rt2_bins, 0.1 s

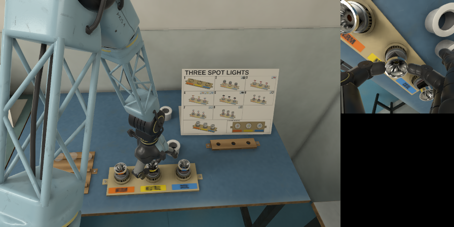R 471 -184 72, 3 -3 -100, 70 -71 4, 40, tips 0 -34 158, 30 94 176, 0 29 160, -30 95 176. Base. Camera -16 -194 873, 69 -7 -72, -8 -100 2

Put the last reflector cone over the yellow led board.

0 128 128 126 128 128 128 213 128 128 128 128 128 128 128 128 128 128 128 128 128 128 128
